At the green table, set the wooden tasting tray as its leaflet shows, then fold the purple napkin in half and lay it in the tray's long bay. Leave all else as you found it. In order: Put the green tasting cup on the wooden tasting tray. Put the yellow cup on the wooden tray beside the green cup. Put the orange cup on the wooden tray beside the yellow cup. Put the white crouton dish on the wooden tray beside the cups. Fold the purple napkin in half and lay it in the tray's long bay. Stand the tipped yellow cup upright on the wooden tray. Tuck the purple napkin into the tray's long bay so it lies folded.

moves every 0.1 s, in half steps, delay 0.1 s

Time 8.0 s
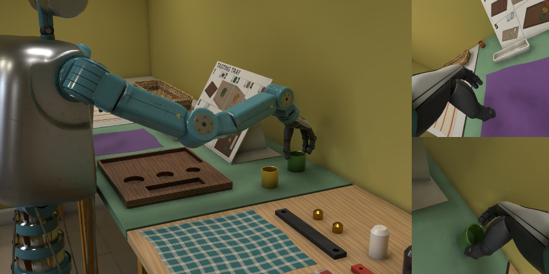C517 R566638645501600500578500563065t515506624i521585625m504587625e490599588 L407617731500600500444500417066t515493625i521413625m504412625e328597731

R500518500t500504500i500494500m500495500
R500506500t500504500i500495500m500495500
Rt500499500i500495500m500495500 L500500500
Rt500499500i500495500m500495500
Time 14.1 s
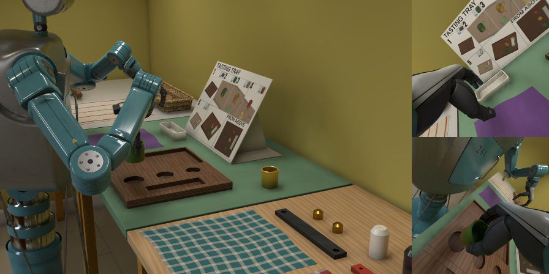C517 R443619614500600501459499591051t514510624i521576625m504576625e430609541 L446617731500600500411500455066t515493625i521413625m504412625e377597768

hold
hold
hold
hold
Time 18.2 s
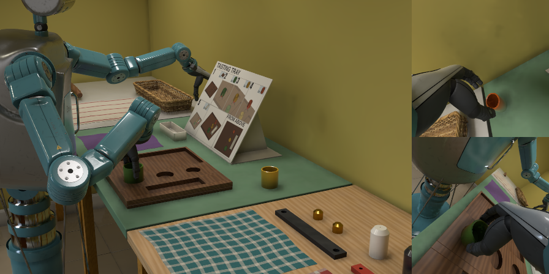C517 R442637614500600501460499592051t515510624i521576625m504576625e417614539 L494627805500600500422500438066t515493625i521413625m504412625e408588762

hold
hold
Rt500513499i500492499m501495499 L500518498t500497500i500505500m500504500
Rt500503500i500498500m500499500 L500536496t500496500i500506500m500505500
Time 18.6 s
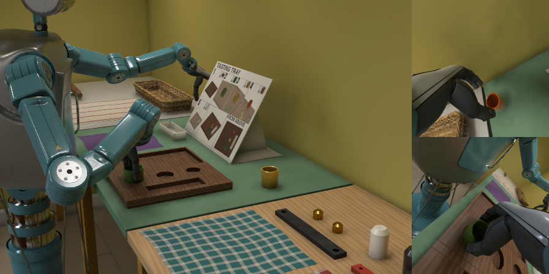C517 R442638614501600501460499592051t515510624i521576625m504576625e416614539 L494627805500600500422500438066t515493625i521413625m504412625e408588762

R500500500t500499500i500501500m500501500 L500550498t500496500m500505500
R500498500t500499500i500502500m500502500 L500552500t500496500i500505500m500505500
R500494500t500499500i500502500m500502500 L500544500t500496500i500505500m500505500
R502488500t500498500i500502500m500503500 L500532500t500496500i500505500m500505500
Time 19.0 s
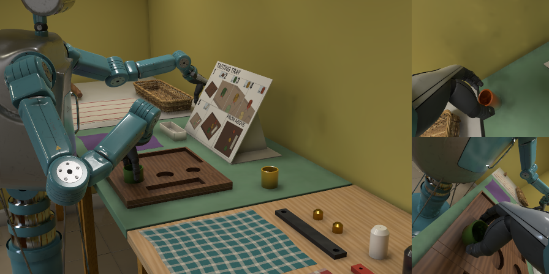C517 R442637614500600501460499592055t515508624i521578625m504578626e417614539 L494637805500600500422500438054t515489625i521420625m504419625e408592760

R512472500t500494500i500508500m500509500 L500518500t500496500i500505500m500505500
R526456500500502500500t500492500i500512500m500513500 Lt500496500i500505500m500505500
R548458500500512502500t500495500 Lt500496500i500505500m500505500
R568468498500526502500t500499500 L500500500t500496500i500505500m500505500
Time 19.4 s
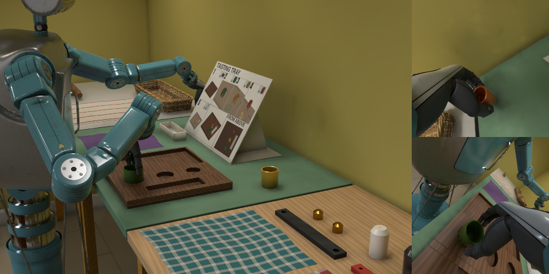C517 R446631614500600501462499592072t515502624i521588625m504588626e422612540 L494640804500600500422500438043t515484625i521427625m504426625e409593760

R578482498500534500500 Lt500501500i500505500m500505500
R580490500502536500500 Li501500500m500505500
R580496500500538500500e516502518 Lt500501500i500499500m500505500
R582498498500540498500 Lm500505500
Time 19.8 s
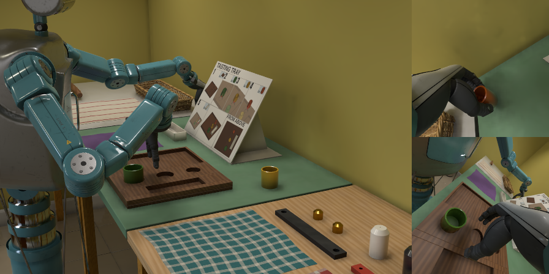C517 R463627613500600502485498599074t515502624i521591625m504591626e427610543 L494640804500600500422500438039t515485625i521430625m504432625e409593760

R580500498500538498500 Lt500496500i500502500m500501500
R580500498500538500500 Lt500490499i500506499m500501499
R580500500500538500500 L500496500t500489499i500506499
R580500500500538498500 L500488500t500489498i500506499m500505498
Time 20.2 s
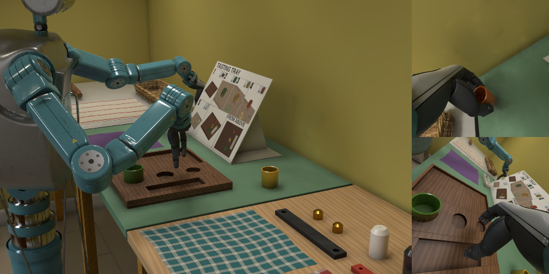C517 R478627613500600502510498599074t515502624i521591625m504591626e430610546 L494640804500600500422500438037t515483625i521431625m504432626e409593760

R580500500500538498500 L500468500t500488498i499508498m500506498
R580500498500538500500 L500448500t501487498i499509498m500507498
R580500498500538500500 L500430500t501486498
R580500500498538498500 L500422500t501484497i500510498
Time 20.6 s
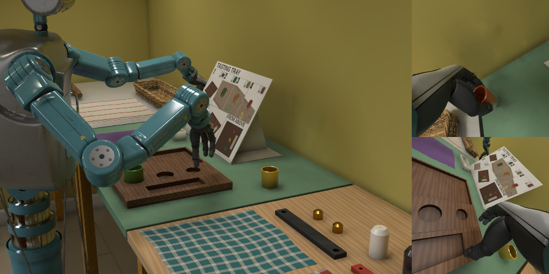C517 R497627613499600502541499591074t515502624i521591625m504591626e437607553 L494632804500600500422500438035t515482625i521431625m504433625e408590761

R580500500498538498500 L500432500t501482497i500511498m500507498
R580500500500538498500 L500452500t501480496i500512497
R580500498500538500500 L500474500
R580500500500538500500
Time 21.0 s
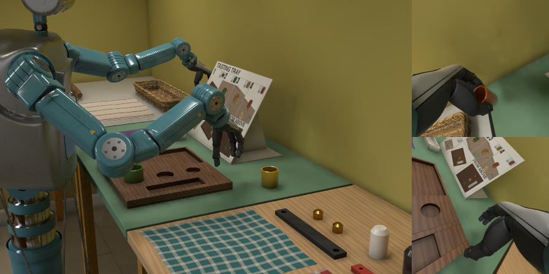C517 R514627613500600501565499576074t515502624i521591625m504591626e444604561 L494620805500600500422500438035t515482625i522432625m504433626e409586763

R580500500500538498500 L500500500
R580500500500538498500
R576498500498536498500
R568498500498534498500
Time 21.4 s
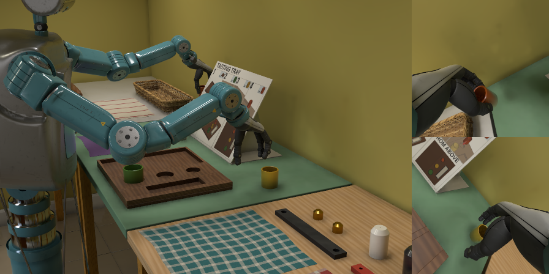C517 R531627612499600501583500556074t515502624i521591625m504591626e451598570 L494619805500600500422500438035t515482625i522432625m504433626e409586763

R554500500498526498500
R538500500500518500500
R520500498
R506500500500504498500
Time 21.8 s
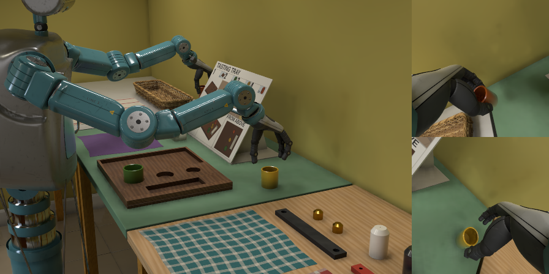C517 R541627612499600501591500541074t515502624i521591625m504591626e454593576 L494619805500600500422500438035t515482625i522432625m504433626e409586762

hold
hold
R500516502t500504500i500497500m500497500
R500534504498500500500t500506500i500494500m500495500
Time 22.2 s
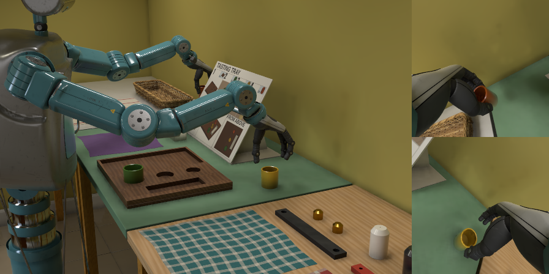C517 R542627612500600501592500540074t515502624i521591625m504591626e454593577 L494619805500600500422500438035t515482625i522432625m504433626e409586762

R500548504
R500552502t500505500i500494500m500495500
R498546502t500505500i500495500m500495500
R500532500t500505500i500495500m500495500
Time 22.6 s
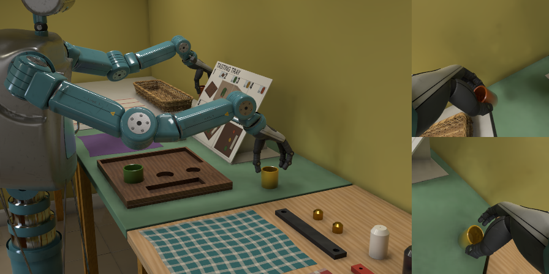C517 R542637613500600500592500540061t515508624i521583625m504585626e453596579 L494619805500600500422500438035t515482625i522432625m504433626e409586763

R500516500t500505500i500495500m500495500
R500506500t500504500i500495500m500495500
Rt500499500i500495500m500495500
R500500500i500495500m500494500
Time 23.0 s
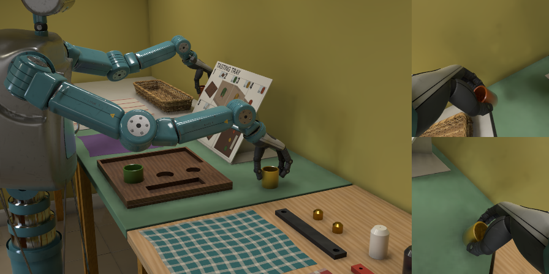C517 R542640613500600500592500540050t515513624i521577625m504579626e453597579 L494619805500600500422500438035t515482625i522432625m504433626e409586762

Ri500495500m500494500
Ri500495500m500494500
Ri500495500m500494500
Ri500501500m500494500
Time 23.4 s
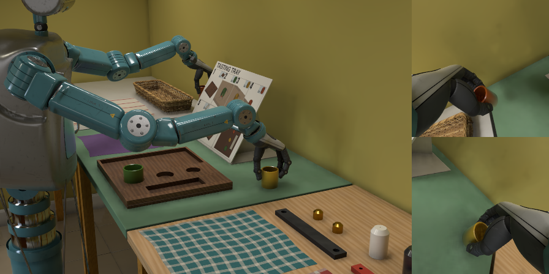C517 R542640613500600500592500540047t515510624i521572625m504572626e453597579 L494619805500600500422500438035t515482625i522432625m504433626e409586762

Rt501509500i500497499m500499499
Rt501517498i500493498m500498498
R500494500t501523497i500489497m501496497
R498486500t501520498m501493498
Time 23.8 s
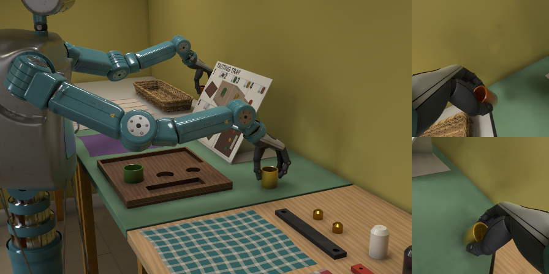C517 R542640613500600500592500540044t515513624i521571625m504572625e453597579 L494619805500600500422500438035t515482625i522432625m504433626e409586763

R494470500t501520497i500487497m501491498
R484458502500498500500m500491498
R456452506500490500500
R428456510500480500500
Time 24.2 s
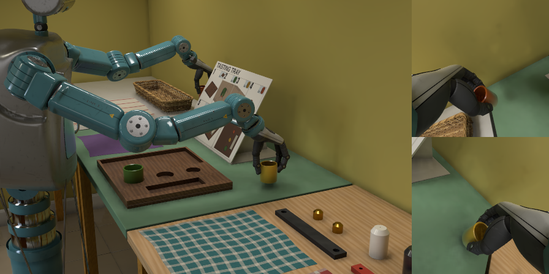C517 R540635613500600500592500540043t515513624i522571625m504571626e452597577 L494619805500600500422500438035t515482625i522432625m504433626e409586763

R408470512500472500500
R400486514500468502500
R398496514500466502500
R398500514500464502500
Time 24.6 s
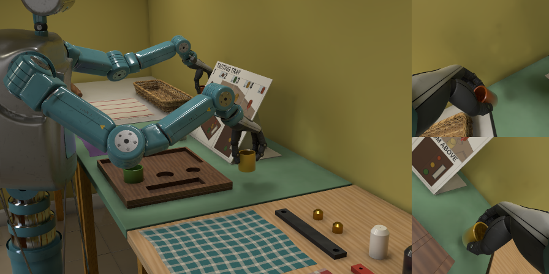C517 R523628616501600499583499556043t515513624i522570625m504571626e446605566 L494619804500600500422500438035t515482625i522432625m504433626e409586762

R396500514500464502500
R396500514502466502500
R398500514500466502500
R398502514500466502500
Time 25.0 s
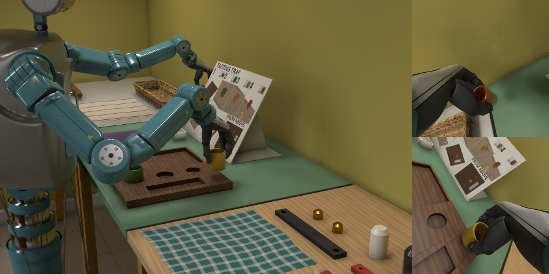C517 R501628619501600500566499575043t515513624i522570625m504571626e437611558 L494619805500600500422500438035t515482625i522432625m504433626e409586763

R396502514500466502500
R398502514500466502500
R406504514500470502500
R418508512500476502500
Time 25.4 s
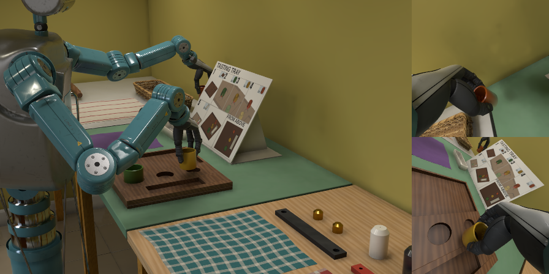C517 R477628622501600500543500590043t515513624i522570625m504571626e428614550 L494619805500600500422500438035t515482625i522432625m504433626e409586763

R438514508
R460516506 Li498512496m501508497
R480510504
hold
